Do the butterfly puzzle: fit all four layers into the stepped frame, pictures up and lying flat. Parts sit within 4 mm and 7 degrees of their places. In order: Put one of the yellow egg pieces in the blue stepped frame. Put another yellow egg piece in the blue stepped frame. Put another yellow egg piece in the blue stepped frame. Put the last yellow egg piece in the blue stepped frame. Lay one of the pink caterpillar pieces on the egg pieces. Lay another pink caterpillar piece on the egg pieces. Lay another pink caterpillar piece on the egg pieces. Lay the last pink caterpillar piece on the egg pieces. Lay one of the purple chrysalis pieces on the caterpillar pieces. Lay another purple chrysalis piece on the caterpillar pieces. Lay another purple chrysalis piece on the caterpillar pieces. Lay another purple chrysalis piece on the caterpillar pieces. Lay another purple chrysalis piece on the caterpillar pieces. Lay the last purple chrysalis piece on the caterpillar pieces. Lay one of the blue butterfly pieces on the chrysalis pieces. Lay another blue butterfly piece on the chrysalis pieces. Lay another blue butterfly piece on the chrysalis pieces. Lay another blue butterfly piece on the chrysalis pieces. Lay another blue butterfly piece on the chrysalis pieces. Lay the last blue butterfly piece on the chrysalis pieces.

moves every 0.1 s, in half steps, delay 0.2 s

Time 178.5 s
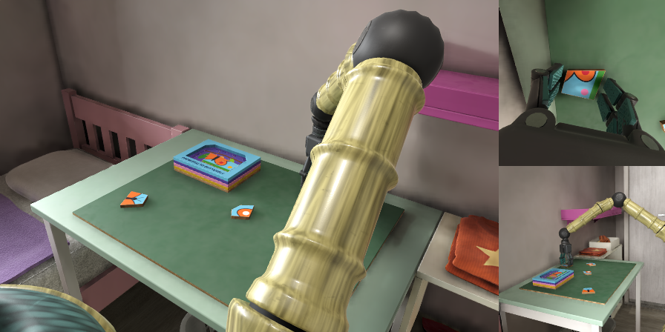C529 R553645494501600500424500435072e550530389

hold
R497500499500500500489
hold
hold
hold
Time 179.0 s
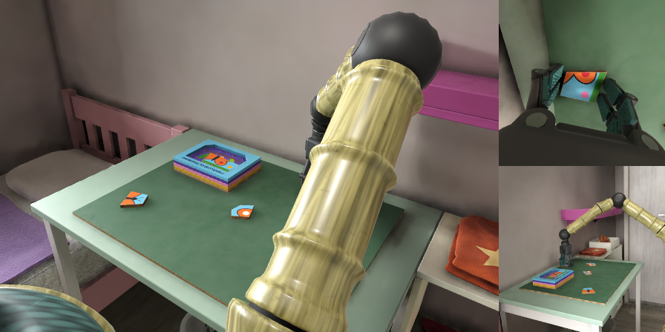C529 R553646494501600500424500435071e550531389

hold
R500498500500500500497
hold
hold
hold
R497488499e508498494
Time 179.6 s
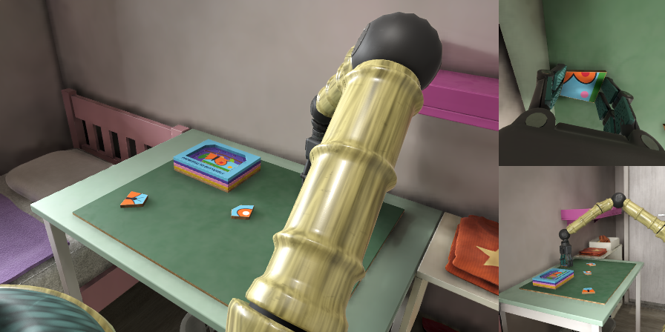C529 R553646494500600500424500435063e550531389

R496474500
R482448505501500502500
R460426514501498502500
R427424524501496502500e462478501
R400438533499494503500e452488515
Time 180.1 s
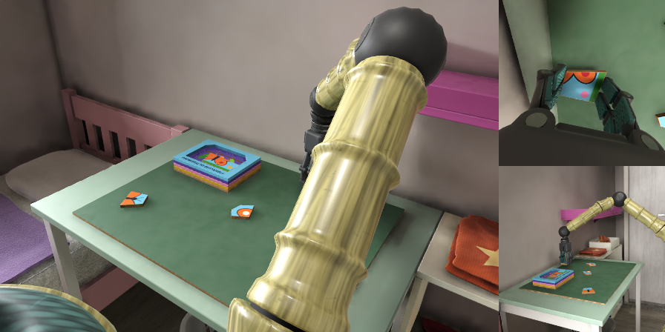C529 R551639495500600500424500435063e550529388

R385466538499492503500e443500529
R378488542500492504500e440508537
R377500540500492504500e439516540
R378500542502492504500e437518539
R378502542502492504500e437522539
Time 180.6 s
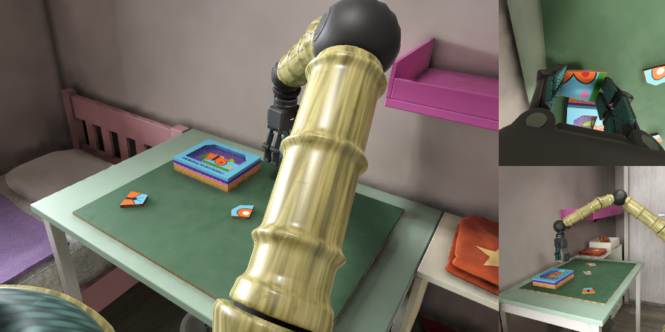C529 R522628505497600500428498431063e536527392

R373500542503492505500e435526540
R373502542501492506500e432530539
R377502540500492504500e430534540
R381500540502492504500e433536536
R390500535503492505500
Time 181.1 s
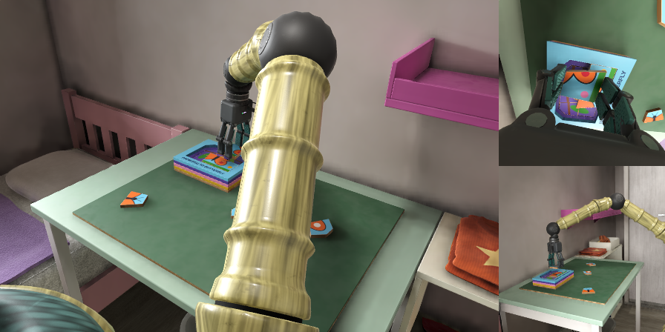C529 R485628518493600500434496425063e514535406

R416502529503494505500
R443504520
R471510510501498502500
R490512503
R498510501
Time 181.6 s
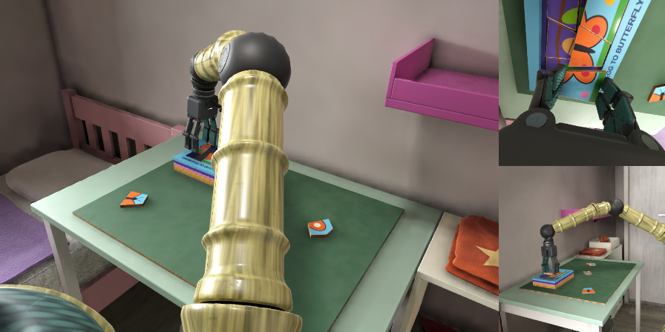C529 R465629524491600501438495422063e502543412

R499502498
hold
hold
R503500501
R503500501
